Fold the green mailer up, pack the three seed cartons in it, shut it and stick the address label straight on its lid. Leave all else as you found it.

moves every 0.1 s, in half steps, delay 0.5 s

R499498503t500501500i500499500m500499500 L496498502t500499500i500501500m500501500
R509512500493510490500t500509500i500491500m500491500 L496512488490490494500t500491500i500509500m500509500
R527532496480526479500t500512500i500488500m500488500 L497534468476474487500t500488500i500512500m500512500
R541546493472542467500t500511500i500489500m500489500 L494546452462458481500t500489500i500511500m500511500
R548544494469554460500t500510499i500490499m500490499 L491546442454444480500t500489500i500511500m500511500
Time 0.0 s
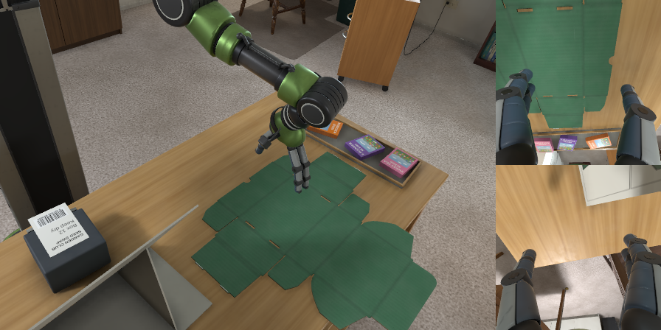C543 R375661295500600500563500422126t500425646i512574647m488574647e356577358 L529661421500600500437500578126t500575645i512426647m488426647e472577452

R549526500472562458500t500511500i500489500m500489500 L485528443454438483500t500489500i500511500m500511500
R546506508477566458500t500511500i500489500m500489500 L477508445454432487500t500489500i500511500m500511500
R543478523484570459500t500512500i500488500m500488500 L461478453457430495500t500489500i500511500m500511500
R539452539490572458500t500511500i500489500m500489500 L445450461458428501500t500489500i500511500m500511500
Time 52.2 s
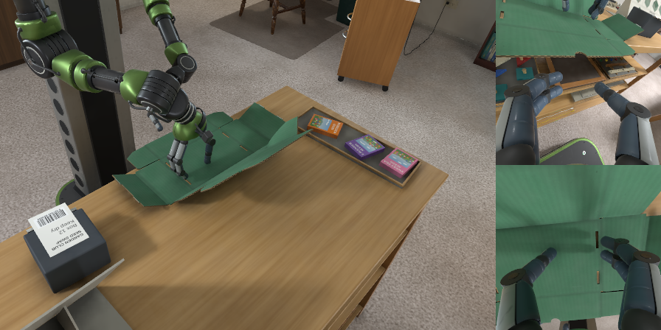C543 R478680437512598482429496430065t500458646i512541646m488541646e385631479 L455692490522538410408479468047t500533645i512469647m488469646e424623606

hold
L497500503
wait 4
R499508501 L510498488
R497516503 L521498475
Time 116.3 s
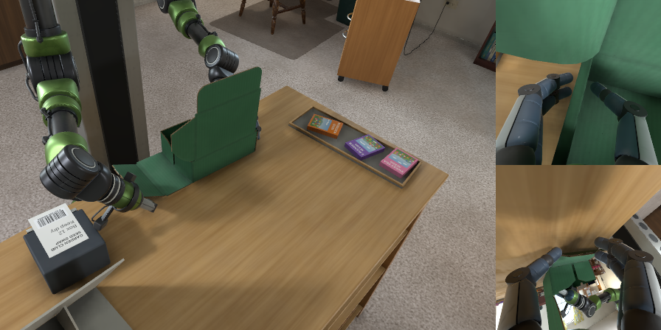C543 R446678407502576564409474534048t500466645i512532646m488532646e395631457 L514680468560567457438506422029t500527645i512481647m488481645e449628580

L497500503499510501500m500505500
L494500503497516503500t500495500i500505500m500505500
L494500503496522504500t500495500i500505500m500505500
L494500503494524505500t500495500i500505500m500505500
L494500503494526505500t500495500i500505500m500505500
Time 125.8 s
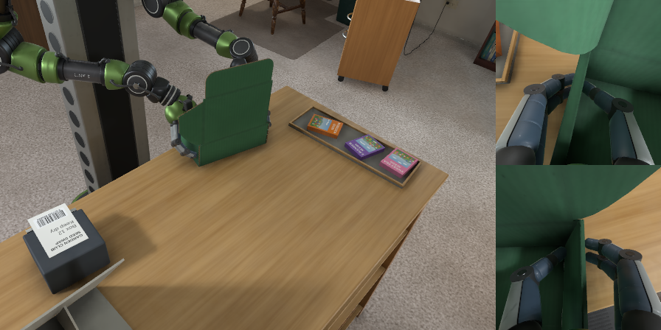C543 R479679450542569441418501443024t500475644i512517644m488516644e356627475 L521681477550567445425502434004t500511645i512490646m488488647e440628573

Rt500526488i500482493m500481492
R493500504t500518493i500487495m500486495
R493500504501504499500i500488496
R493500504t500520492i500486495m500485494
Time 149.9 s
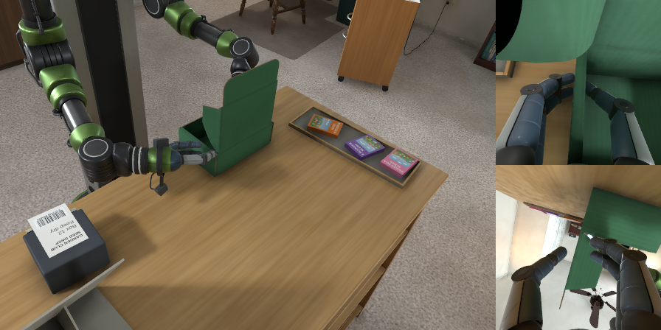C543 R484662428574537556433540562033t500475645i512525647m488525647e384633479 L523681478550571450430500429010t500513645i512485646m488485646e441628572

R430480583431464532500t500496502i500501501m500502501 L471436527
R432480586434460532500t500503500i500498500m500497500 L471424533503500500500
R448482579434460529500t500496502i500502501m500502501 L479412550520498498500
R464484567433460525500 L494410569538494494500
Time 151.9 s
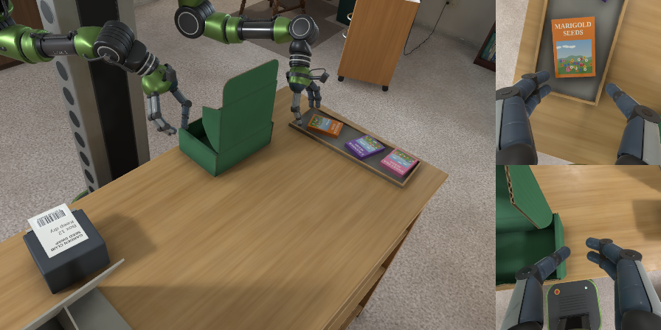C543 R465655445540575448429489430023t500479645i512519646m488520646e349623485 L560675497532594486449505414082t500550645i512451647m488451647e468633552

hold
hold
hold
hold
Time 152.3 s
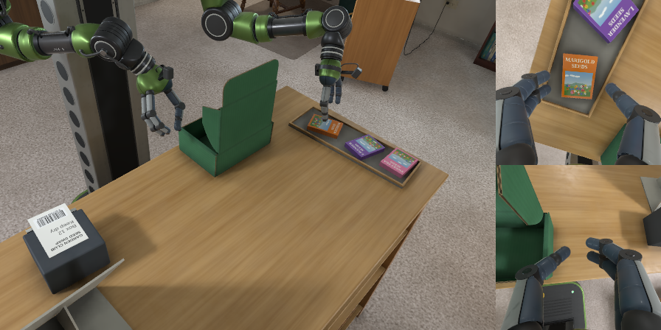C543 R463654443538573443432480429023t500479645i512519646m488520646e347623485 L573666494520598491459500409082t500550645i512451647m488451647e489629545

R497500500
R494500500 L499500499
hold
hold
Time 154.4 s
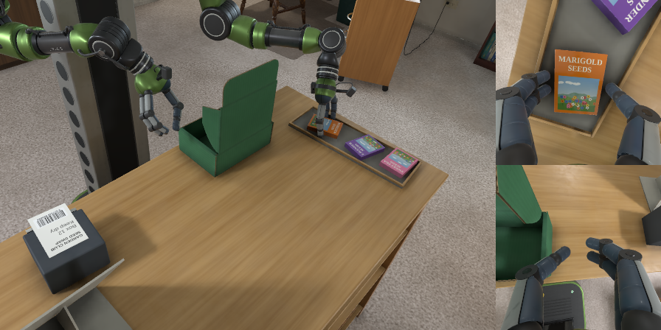C543 R462654443537573443432480429023t500479645i512519646m488520646e347622485 L572681493520598492459501409083t500550645i512451647m488451646e488629545

Lm500501500
L496498498t500492499i500508499m500503500
L497488500t500486498i500512499m500507500
L497476500t500485498i500513499m500508500
L499454501t500484497i500515498m500510499
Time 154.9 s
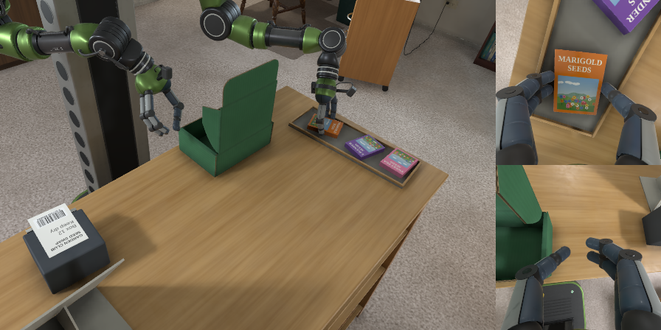C543 R462654443537573443432480429023t500479645i512519646m488520646e347622485 L572681494520598493459501409067t500541645i512458647m488456647e488629545

L491438503t500485498i500516498m500510499
L457430513501500504500
L414430526504500510500
L381436543505498514500
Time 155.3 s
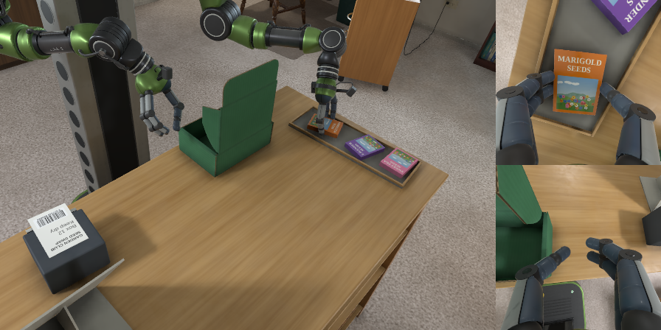C543 R462654443537573443432480429023t500479645i512519646m488520646e347622485 L572680494519598492459500409065t500539645i512458647m488457647e488629545

L365442555505498514500
L359446564505498514500
L358448562505498514500
L354446552504500513500
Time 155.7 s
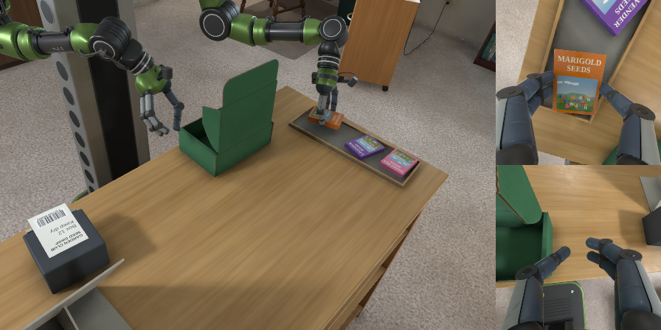C543 R462654443537573443432480429023t500479645i512519646m488520646e347622485 L570672494518598492459500409064t500539645i512458647m488457647e487629545

L352442538504502510500
L349436518504506504500
L349434497504512502500
L354438470502518496500
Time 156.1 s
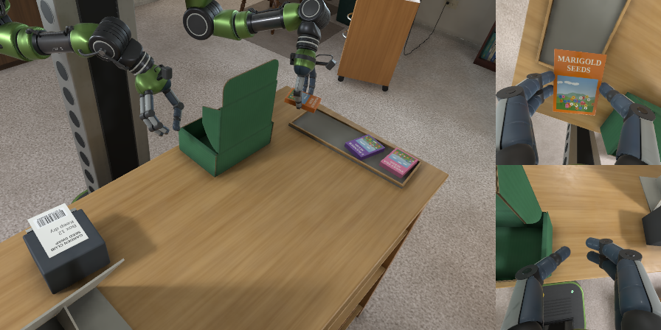C543 R462654443537573443432480429023t500479645i512519646m488520646e346622485 L550663502512599494460499408064t500539645i512458647m488457646e475632550

L363448445499522493500
L381472414496528490500
L404498390493530490500
L426528372490532493500
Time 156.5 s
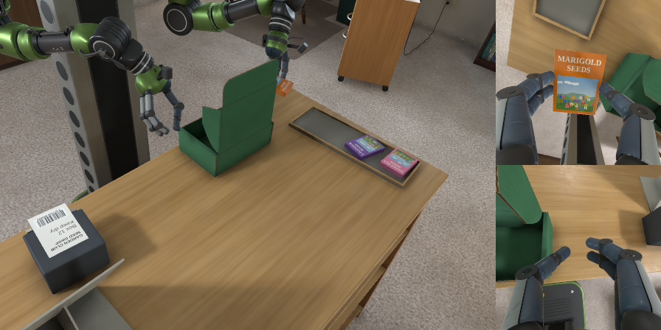C543 R462654443537573443432480430023t500479645i512519646m488520646e347622485 L528655507508600496459500409064t500539645i512458647m488457646e459633556

L445552363489532494500
L455568361489530494500
L460574367490528495500
L470558401493520496500
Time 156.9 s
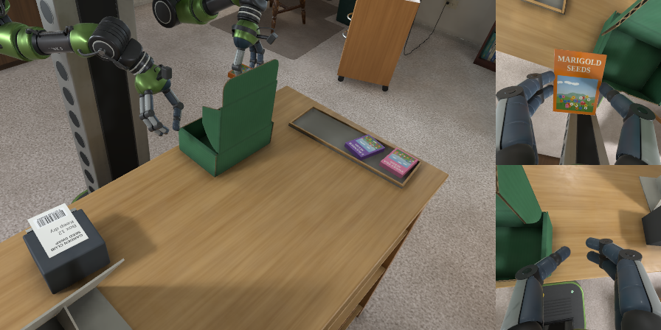C543 R462654443537573443432480430023t500479645i512519646m488520646e347622485 L506647497513599495447502415064t500539645i512458647m488457646e451631565

hold
L492516474496506498500
hold
hold
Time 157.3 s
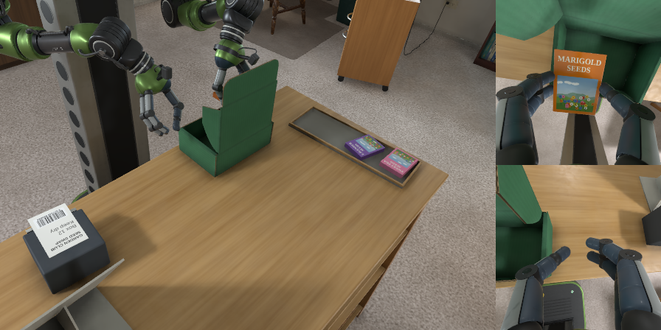C543 R462654443537573443432480430023t500479645i512519646m488520646e347622485 L499656476515598488434501425064t500539645i512458647m488457646e458632563

hold
L496526498
L494554497500502500500
L493584496
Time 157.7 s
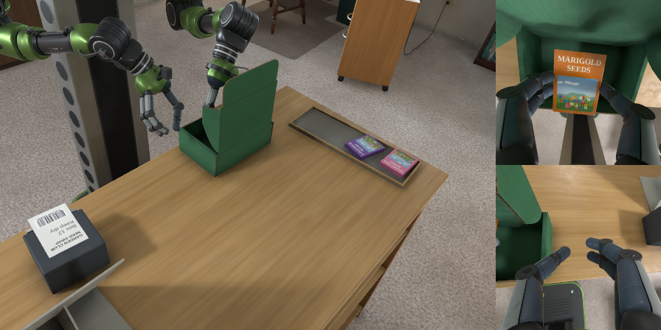C543 R462654443537573443432480429023t500479645i512519646m488520646e347622485 L497660469515598486430501428064t500539645i512458647m488457646e460632561

L495596494
L496588496
L497572497
L499552501
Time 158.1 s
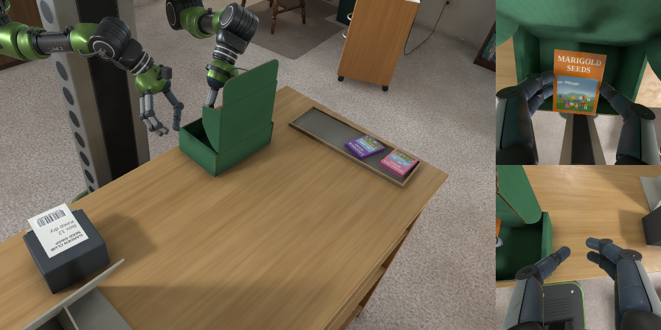C543 R462654443537573443432480429023t500479645i512519646m488520646e347622485 L496662469515598485430500428064t500539645i512458647m488457646e460632561

L499536501
hold
hold
hold
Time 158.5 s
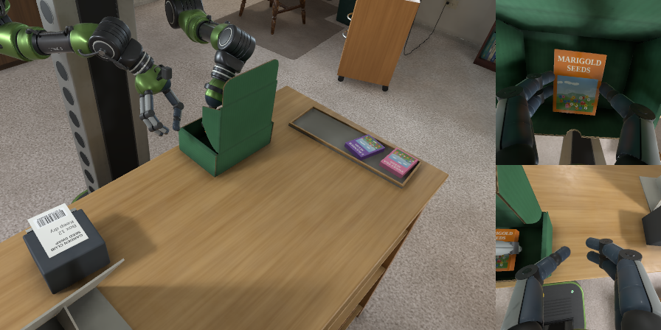C543 R462654443537573443432480429023t500479645i512519646m488520646e347622485 L496677468515598486429500429064t500539645i512458647m488457646e459632563

hold
hold
Lt500493500i500508500m500505500
Lt500501500i500500501m500500501
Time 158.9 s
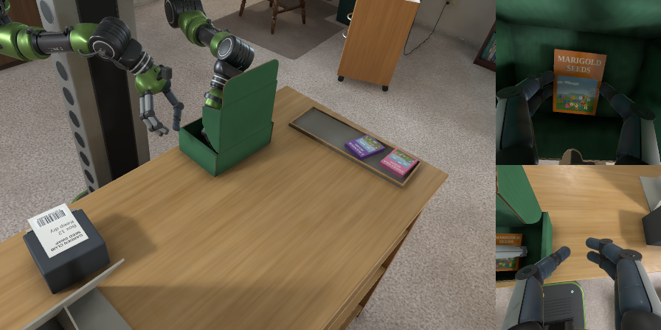C543 R462654443537573443432480429023t500479645i512519646m488520646e347622485 L496681468515598485430500429064t500539645i512458647m488457646e458632564

Lt500501500i500498500m500498500
Lt500502500i500497500m500497500
Lt500503500i500497500m500496500
Lt500510500i500493500m500493500
Li500494500m500495500
Li500497499m500498499
Lt500502500
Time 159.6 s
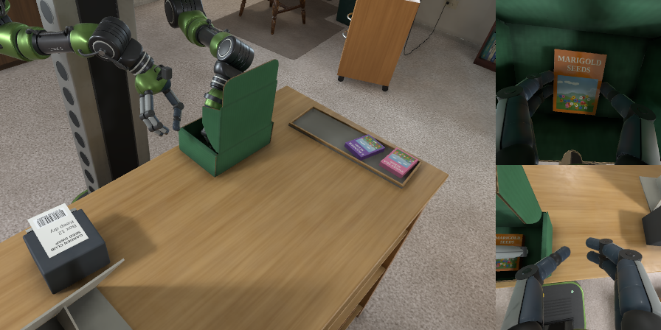C543 R462654443537573443432480429023t500479645i512519646m488520646e347622485 L496681468515598485429500429068t500541645i512456647m488456647e458632564

Lm500501500
hold
hold
L500490500
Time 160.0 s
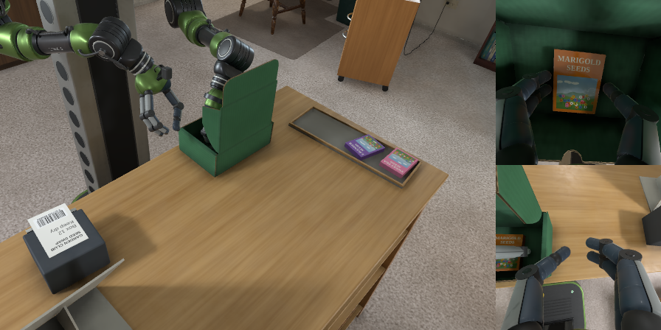C543 R462654443537573443432480429023t500479645i512519646m488520646e347622485 L496681468515598485429500429081t500548645i512451647m488450647e458632564

L499472501
L501450501
L500432503
L503414506
L505398509
L518388525499486499500
L537388548497464497500
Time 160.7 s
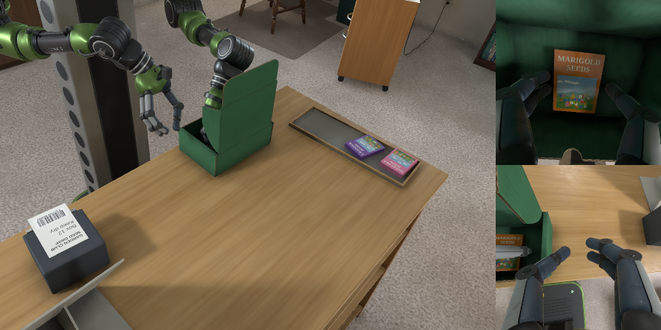C543 R462654443537573443432480429023t500479645i512519646m488520646e347622485 L496680468515598485429500429083t500550645i512451646m488451647e458632564

L553392568492442500500
L563398581486428502500
L564404583477426508500
L563414575470430515500
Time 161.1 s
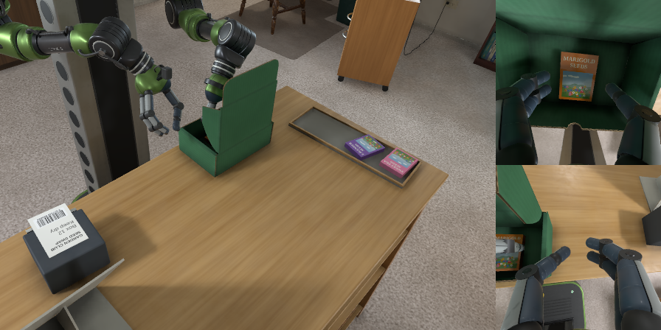C543 R462654443537573443432480429023t500479645i512519646m488520646e347622485 L496669468515598485429500429083t500550645i512450646m488451647e459632563

L563424564464436520500
L565436551460446524500
L574446540458452526500
L585456535455458526500
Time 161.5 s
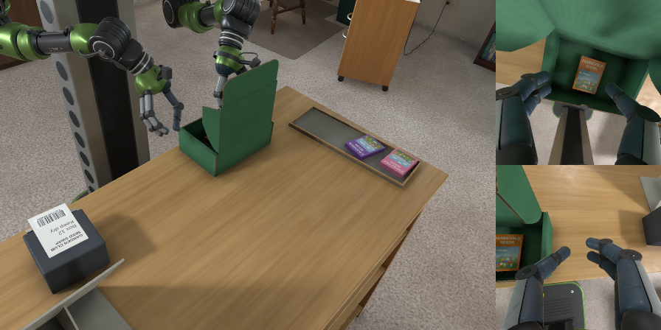C543 R462654443537573443432480429023t500479645i512519646m488520646e347622485 L503652476518597485448497415083t500550645i512450646m488451647e456632564

L600474527467464523500
L613496520485468519500
L619520506509472516500
L622542489532472514500
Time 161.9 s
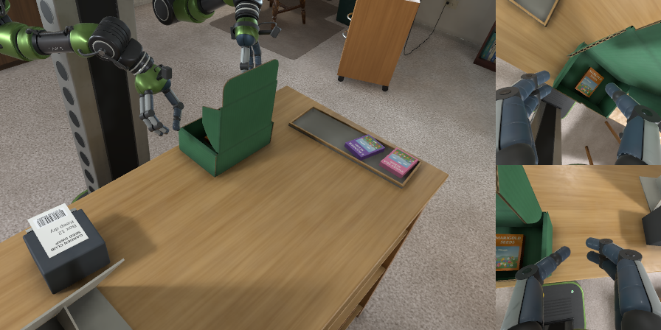C543 R462654443537573443432480429023t500479645i512519646m488520646e347622485 L512640486516596475481478404083t500550645i512450646m488451647e449631567

L624552468545470510500
L627556451551468504500
L632552439548466499500
L634550432541466494500
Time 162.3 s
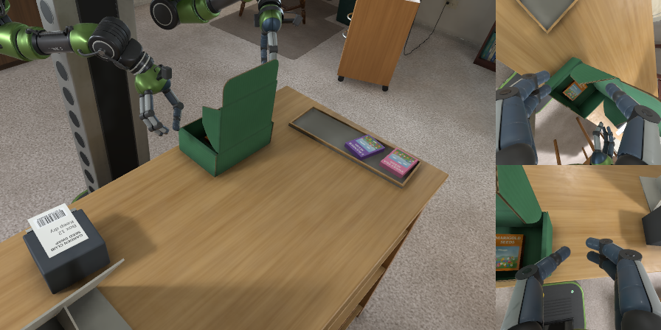C543 R462654443538573443432480429023t500479645i512519646m488520646e347622485 L526635490510591460504459409083t500550645i512450646m488451647e450632560

L638550431533468491500
L639552435526470489500
L642556443520472489500
L643560453514474489500
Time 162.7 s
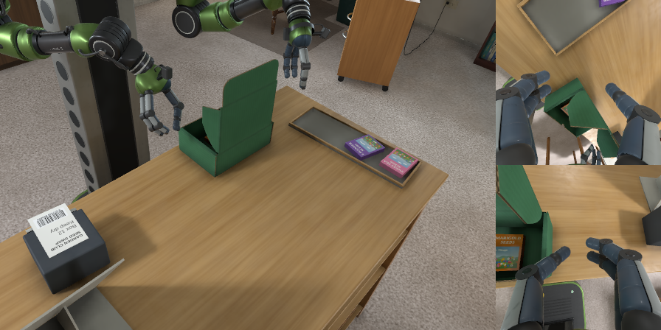C543 R462654443537573443432480429023t500479645i512519646m488520646e347622485 L548643487508598482523481405083t500550645i512450646m488451647e474632548

L645566465510476490500
L646570477507478490500
L623560488505482490500
L581540495
